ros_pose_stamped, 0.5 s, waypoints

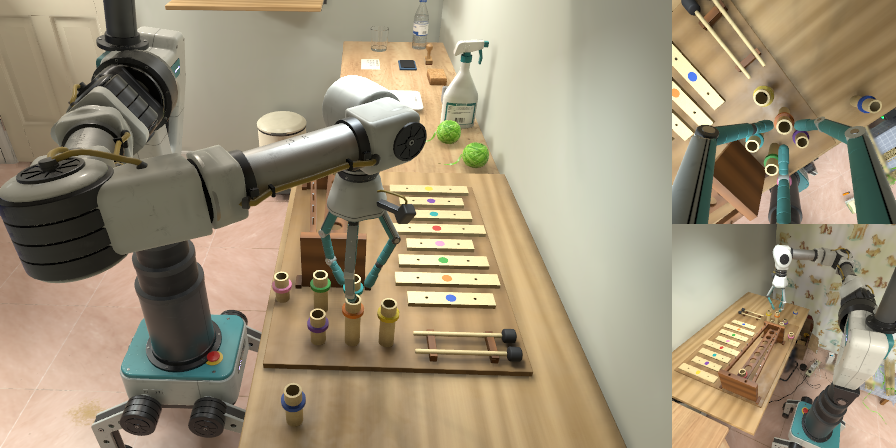R 445 -344 140, 0 0 -100, -93 -37 0, 34, tips 0 -23 199, 20 12 199, -21 11 200. Base. Camera 433 -977 699, -2 82 -57, 100 3 0
pose: {position: {x: 0.4449, y: -0.3437, z: 0.1399}, orientation: {x: 0.828, y: -0.561, z: -0.001, w: 0.001}}
gripper: {position: 0.0340}
thumb: {thumb_x: 0.0000, thumb_y: -0.0234, thumb_z: 0.1993}
index: {index_x: 0.0201, index_y: 0.0116, index_z: 0.1992}
middle: {middle_x: -0.0206, middle_y: 0.0114, middle_z: 0.1996}
base: {forward: 0.0000, left: 0.0000, turn_left: 0.000}

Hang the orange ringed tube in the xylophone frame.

pose: {position: {x: 0.4450, y: -0.3427, z: 0.1039}, orientation: {x: 0.826, y: -0.564, z: 0.002, w: -0.002}}
gripper: {position: 0.0341}
thumb: {thumb_x: 0.0000, thumb_y: -0.0235, thumb_z: 0.1992}
index: {index_x: 0.0201, index_y: 0.0117, index_z: 0.1991}
middle: {middle_x: -0.0207, middle_y: 0.0113, middle_z: 0.1995}
base: {forward: 0.0000, left: 0.0001, turn_left: 0.000}
